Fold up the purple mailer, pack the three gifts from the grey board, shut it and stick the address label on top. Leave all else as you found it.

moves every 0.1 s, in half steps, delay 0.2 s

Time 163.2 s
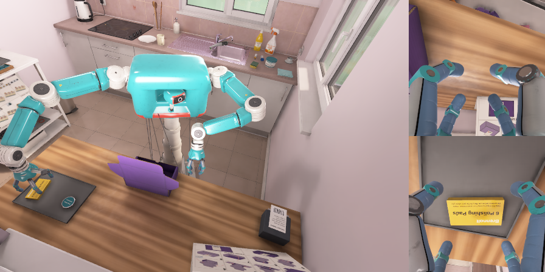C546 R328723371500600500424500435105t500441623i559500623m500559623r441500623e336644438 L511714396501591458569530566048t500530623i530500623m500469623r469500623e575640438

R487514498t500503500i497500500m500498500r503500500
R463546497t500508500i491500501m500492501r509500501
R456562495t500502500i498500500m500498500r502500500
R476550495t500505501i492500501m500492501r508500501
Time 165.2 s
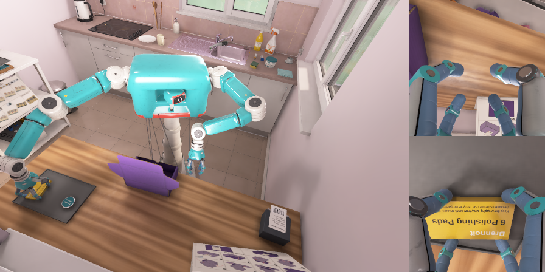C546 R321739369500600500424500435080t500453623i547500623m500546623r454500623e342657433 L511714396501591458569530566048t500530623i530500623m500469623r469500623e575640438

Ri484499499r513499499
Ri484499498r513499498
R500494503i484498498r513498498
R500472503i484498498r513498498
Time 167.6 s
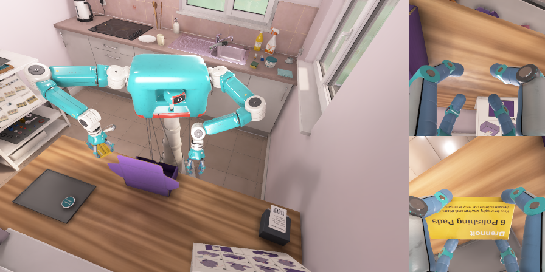C546 R392710417500600500502500400080t500453623i547500623m500546623r454500623e330631451 L511714396501591458569530566048t500530623i530500623m500469623r469500623e575640438

R605496479501464499500i484495498m501487499r513495499
R606496478500464500500i484495498m501487499r513495499
R606498478499464499500i484495498m502487499r513495499e590522424
R597502476499472499500i484495498m502487499r513495499e587514438
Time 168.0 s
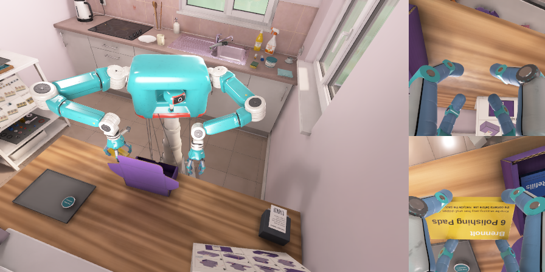C546 R415710413500600500530500405080t500453623i547500623m500546623r454500623e344640430 L511714396501591458569530566048t500530623i530500623m500469623r469500623e575640438

R585504473500482500500i484495498m502487499r513495499
R581504472500486500500i484495498m502488499r513495499
R577506470499488499500i484495498m502488499r513495499
R563522470499490499500t500509499i484495498m502488499r513495499
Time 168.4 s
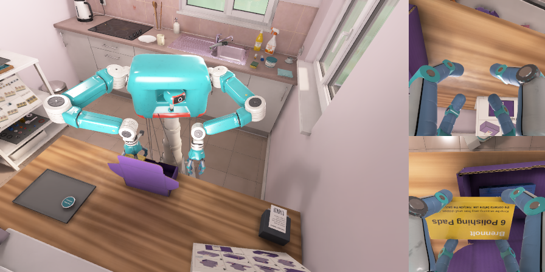C546 R437711407500600500548501412080t500453623i547500623m500546623r454500623e363644415 L511714396501591458569530566048t500530623i530500623m500469623r469500623e575640438

R547540471i484495498m502488499r513494499
R527556479i484494498m502488499r513494499
R513564487i484494498m502488499r513494499
R504564496i484494498m502488499r513494499
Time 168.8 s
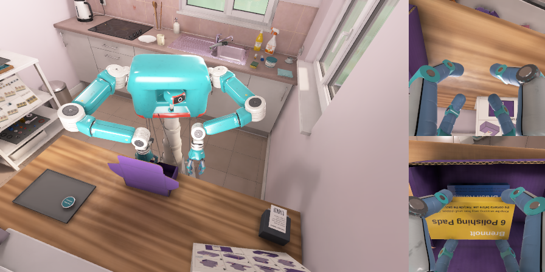C546 R449718400500600500553500415080t500453623i547500623m500546623r454500623e378649410 L511714396501591458569530566048t500530623i530500623m500469623r469500623e575640438

R500556500i484494498m502488499r513494499
R499542501i484494498m502488499r513494499
R499528501i484494498m502489499r513494499
R499512501t500510500i484494498m502489499r513494499
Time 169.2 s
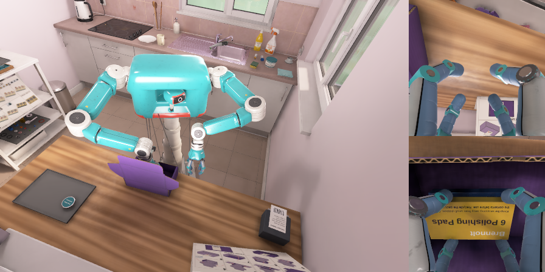C546 R450733399500600500552500415080t500453623i547500623m500546623r454500623e381659410 L511714396501591458569530566048t500530623i530500623m500469623r469500623e575640438

R500502503500498500500t500510499i484494498m502489499r513494499
Ri484494498m502489499r513494499
Ri484494498m502489499r513494499
Rt500508499i487497498m501491499r510497499
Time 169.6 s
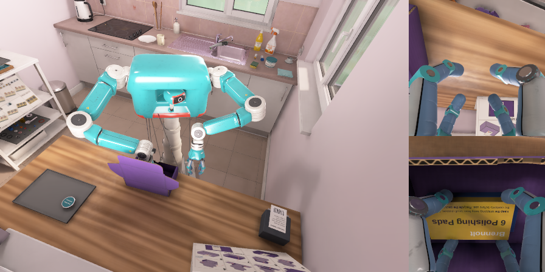C546 R450735399500600500553500415080t500453623i547500623m500546623r454500623e381660411 L511714396501591458569530566048t500530623i530500623m500469623r469500623e575640438

Rt500503500i495498500m501496500r504498500
Rt500499500i501500500m500501500r499500500
Rt500498500i502500500m500502500r498500500
Rt500497500i503500500m500503500r497500500
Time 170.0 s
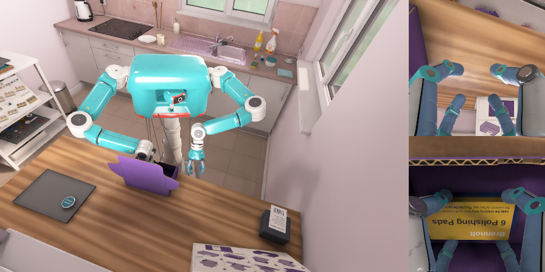C546 R450735399500600500553500415081t500453623i548500623m500547623r453500623e381660411 L511714396501591458569530566048t500530623i530500623m500469623r469500623e575640438

Rt500496500i503500500m500504500r496500500
Ri503500500
hold
Ri501500500
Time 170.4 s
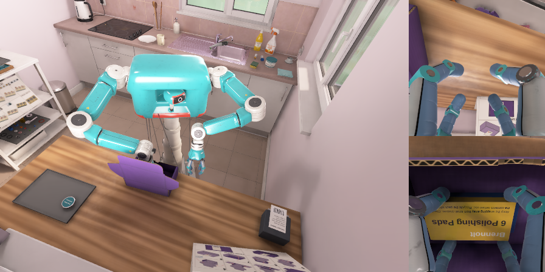C546 R450735399500600500553500415089t500449623i551500623m500551623r449500623e381660411 L511714396501591458569530566048t500530623i530500623m500469623r469500623e575640438

hold
hold
hold
R500492500
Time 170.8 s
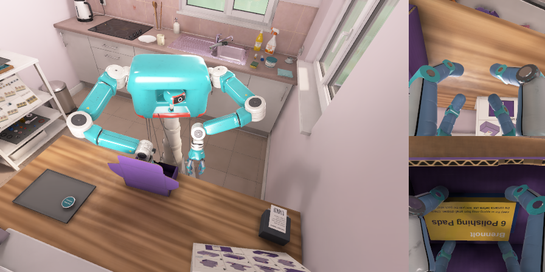C546 R450735399500600500553500415091t500448623i552500623m500552623r448500623e381660411 L511714396501591458569530566048t500530623i530500623m500469623r469500623e575640438

R500466500
R500438503e496460493
R499424504
R494424508
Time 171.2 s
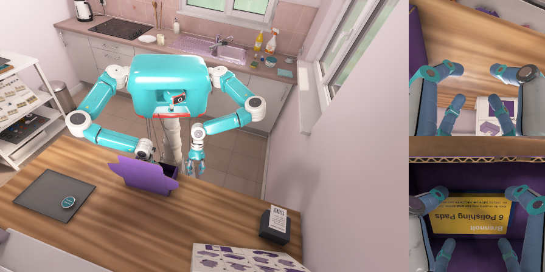C546 R451730399500600500553500415091t500448623i552500623m500552623r448500623e381659410 L511714396501591458569530566048t500530623i530500623m500469623r469500623e575640438

R486428520
R470438532t500504500i496500500m500496500r504500500
R434464536497502497500t500511500i495500500m500495500r506500500
R400492532496502493500i495500500m500495500
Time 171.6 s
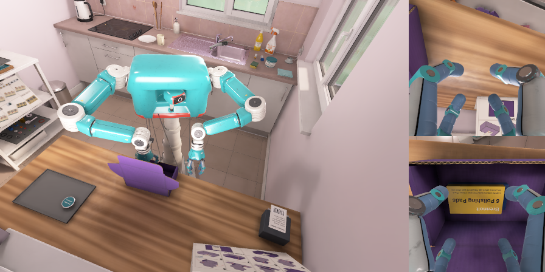C546 R448715402500600500553500415091t500448623i552500623m500552623r448500623e378649410 L511714396501591458569530566048t500530623i530500623m500469623r469500623e575640438

R382504531494502494500t500501500i495500500m500495500r505500500
R382502528493500496500t500502500i495500500m500495500r505500500
R382502522493498498500t500500499i499500500m500499500r501500500
R382502514496498501500t500506500i494500500m500494500r506500500
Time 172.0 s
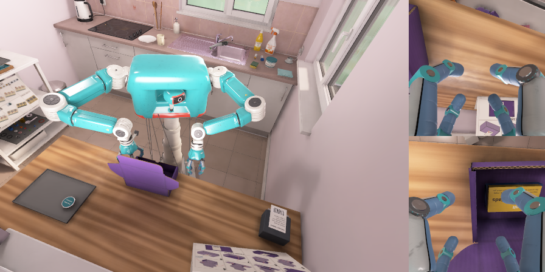C546 R426713408504600496552494415077t500456623i546500623m500546623r454500623e357645419 L511714396501591458569530566048t500530623i530500623m500469623r469500623e575640438

R386504491t500501500i497500500m500497500r502500500
R390506467501500499500t500503500i494500500m500494500r506500500e448464573
R403510443503502497500t500499500i499500500m500500501r500500501e470474546
R415514424503502500500i501500500m500501500r499500500
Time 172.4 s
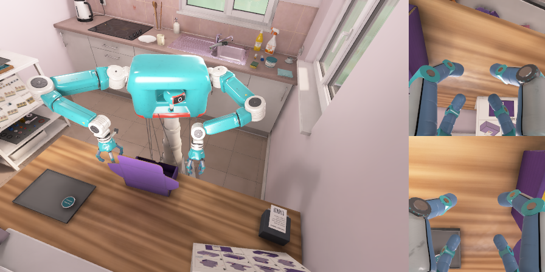C546 R400714408505600493553491416069t500459623i542500623m500542623r458500623e337638438 L511714396501591458569530566048t500530623i530500623m500469623r469500623e575640438

R426518410506502503500
R438520404508500506500
R445518397507498507500
R448516397506498506500
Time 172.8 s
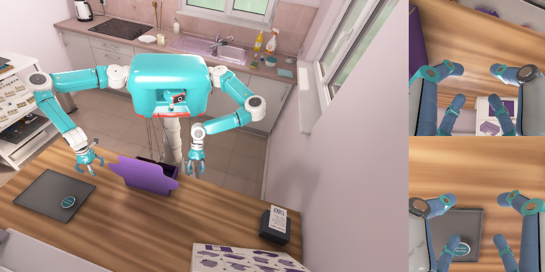C546 R382718390504600497552495414070t500459623i541500623m500542623r458500623e334636443 L511714396501591458569530566048t500530623i530500623m500469623r469500623e575640438

R439514400
R435510410500500503500
R454504444
R485498481
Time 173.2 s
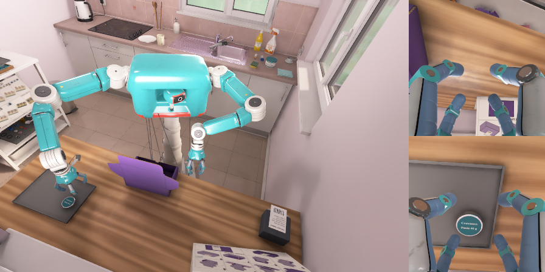C546 R369722367501600501553500415070t500459623i542500623m500542623r458500623e342644432 L511714396501591458569530566048t500530623i530500623m500469623r469500623e575640438

hold
R500496503
R499502499
R497530480
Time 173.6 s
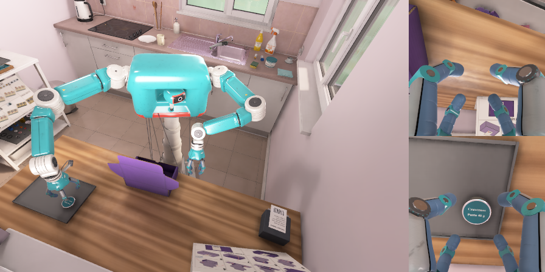C546 R366723362500600500553500415070t500459623i542500623m500542623r458500623e345646429 L511714396501591458569530566048t500530623i530500623m500469623r469500623e575640438

R495560463
R496560470
R499540487
R499528501e510512493
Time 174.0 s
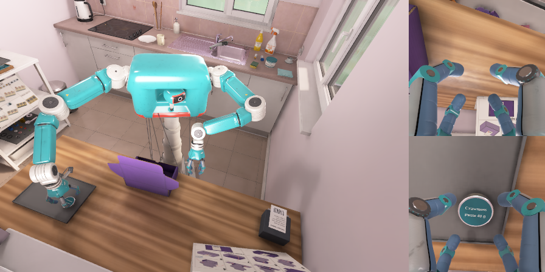C546 R365732357500600501553500415070t500459623i542500623m500542623r458500623e350652425 L511714396501591458569530566048t500530623i530500623m500469623r469500623e575640438

R499524504
R500514500
hold
R500498503
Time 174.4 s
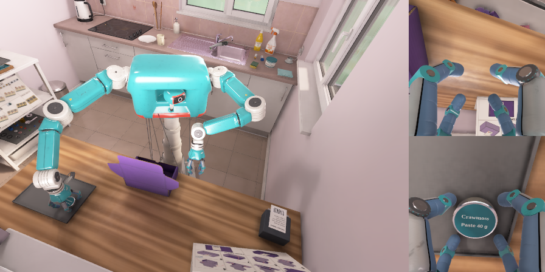C546 R365739356500600500553500415070t500459623i542500623m500542623r458500623e354656423 L511714396501591458569530566048t500530623i530500623m500469623r469500623e575640438

Rt500503500i497500500m500497500r503500500
Rt500512500i488500500m500488500r512500500
Rt500512500m500488500r512500500
Rt500512500i488500500m500488500r512500500
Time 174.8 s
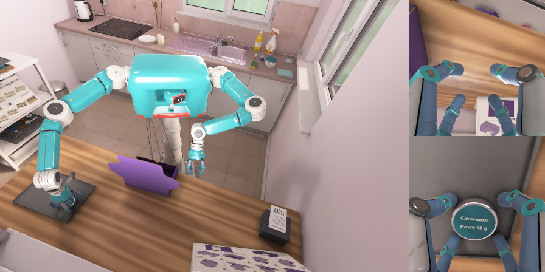C546 R365739356500600500553500415067t500460623i540500623m500540623r459500623e354657423 L511714396501591458569530566048t500530623i530500623m500469623r469500623e575640438

Rt500502499i498500499m500497499r503500499
Rt500506497i492500497m500491497r509500497
Rt500510496i486500495m500484494r515500495
Rt500511496i485500495m500483494r516500495
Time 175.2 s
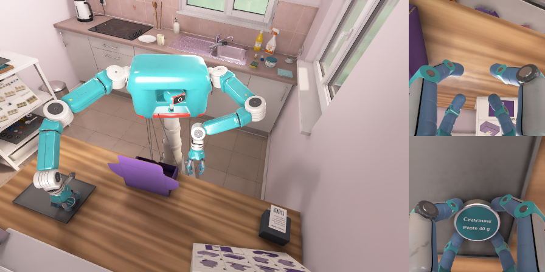C546 R365739356500600500552500415052t500468624i533500623m500534624r467500624e354657423 L511714396501591458569530566048t500530623i530500623m500469623r469500623e575640438

Rm500484495
hold
hold
hold
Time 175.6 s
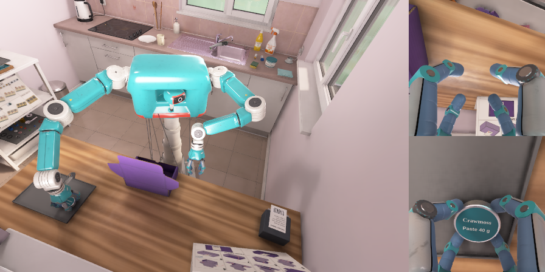C546 R365739356500600500553500415050t500469623i531500622m500532622r468500623e354657423 L511714396501591458569530566048t500530623i530500623m500469623r469500623e575640438

hold
R500496500
hold
hold
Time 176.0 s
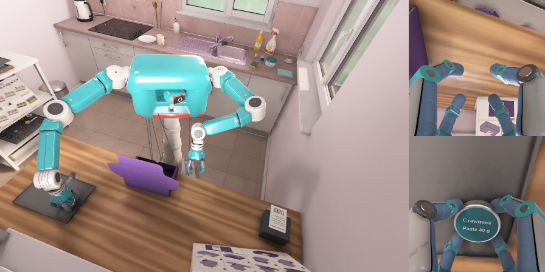C546 R365739356500600500553500415050t500469623i531500622m500532622r468500623e354657423 L511714396501591458569530566048t500530623i530500623m500469623r469500623e575640438

hold
R500466503
R503436503
R515418507
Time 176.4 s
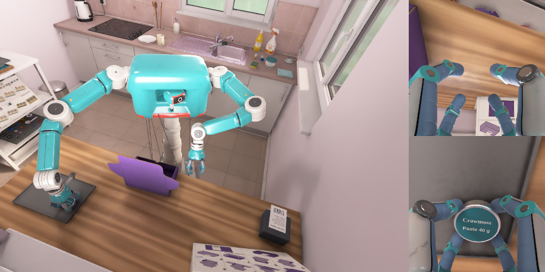C546 R365738356500600500553500415050t500469623i531500622m500532622r468500623e354657422 L511714396501591458569530566048t500530623i530500623m500469623r469500623e575640438

R531414517
R543436547
R554464576
R557480590500500500500e464466535 Le501500499
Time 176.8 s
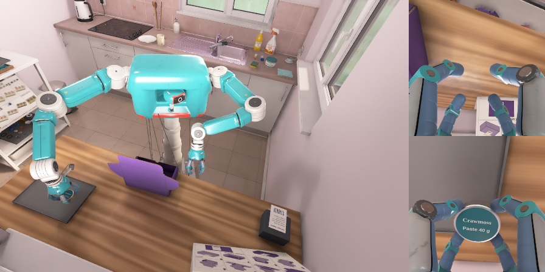C546 R370721359500600500553500415050t500469623i531500622m500532622r468500623e349648425 L511714396501591458569530566048t500530623i530500623m500469623r469500623e575640438

R558482591
R561482591
R559480590
R559480590
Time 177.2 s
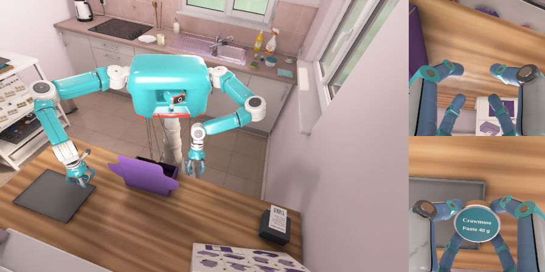C546 R382717378500600499553500415050t500469623i531500622m500532622r468500623e341640433 L511714396501591458569530566048t500530623i530500623m500469623r469500623e575640438

R559480590
R558480589
R559480587500500500500i487499497m499485496r516499495
R565484576
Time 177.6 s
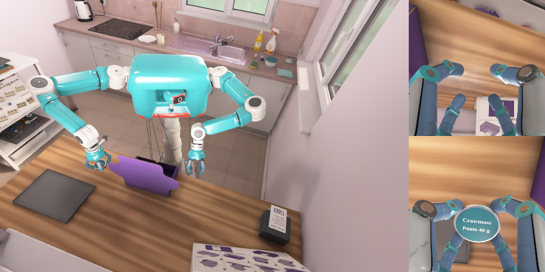C546 R395713398500600500553500415050t500469623i531500622m500532622r468500623e338637437 L511714396501591458569530566048t500530623i530500623m500469623r469500623e575640438

R573486558i487499497m499485496r516499495e530502462
R587492524i487499496m499485496r516499495
R599496493
R602500479i487499496m499485496r516499495
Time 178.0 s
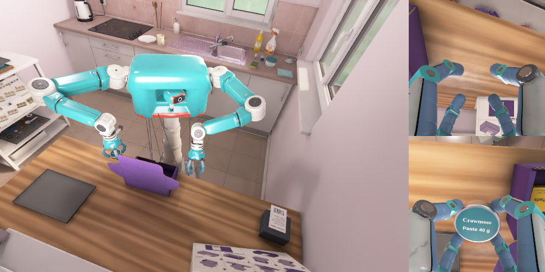C546 R411710413500600500553500415050t500469623i531500623m500532623r468500623e341637433 L511714396501591458569530566048t500530623i530500623m500469623r469500623e575640438

R597500476i487499496m499485496r516499495
R588502473i487499496m499485496r516499495
R580506470i487499496m499485496r516499495
R571514470i487499496m499485496r516499495
